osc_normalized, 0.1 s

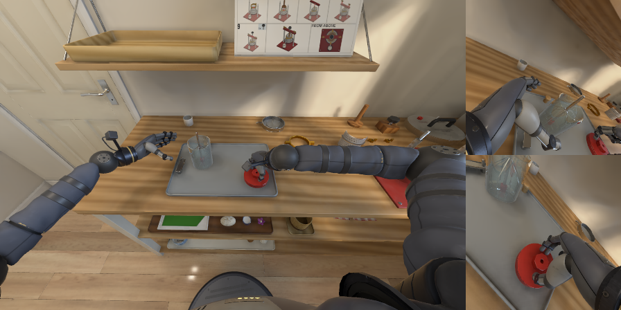R 496 -165 41, 0 0 -100, 99 13 0, 50, tips 15 15 124, 24 79 125, 6 79 125, -10 40 66, -22 39 59. L 615 157 125, 1 -94 -34, -100 -1 0, 96, tips 15 22 117, 21 -115 118, 4 -117 120, -13 -117 115, -29 -113 96. Camera 130 -12 551, 68 -10 -72, -15 -99 0

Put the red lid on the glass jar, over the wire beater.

[0.000, 0.000, 0.000, 0.000, 0.000, 0.000, 0.01, 0.000, 0.016, 0.000, 0.000, -0.013, 0.000, 0.000, -0.011, 0.000, 0.000, 0.000, 0.000, 0.000, 0.000, 0.000, 0.000, 0.000, 0.000, 0.000, 0.000, 0.000, -1.00, 0.000, 0.000, 0.000, 0.000, 0.000, 0.000, 0.000, 0.000, 0.000, 0.000, 0.000, 0.000, 0.000, 0.000, 0.000]
